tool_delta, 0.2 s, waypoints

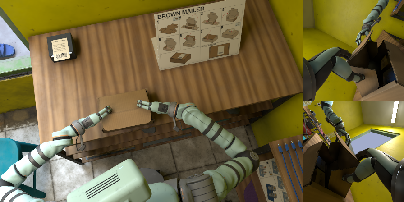R -10 1151 361, -62 69 38, -74 -67 0, 53, tips 15 7 105, 18 73 105, 3 73 105. L -182 1151 325, 43 69 59, -69 67 -28, 53, tips 14 -7 104, 17 -74 105, 3 -73 105. Base. Camera 1296, 1 95 31, 100 -2 0

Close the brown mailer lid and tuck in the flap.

R500497493511500504499t499500500i500500500m500499500 L502503493485500498498t501500500i501500499m500498500 B499500500
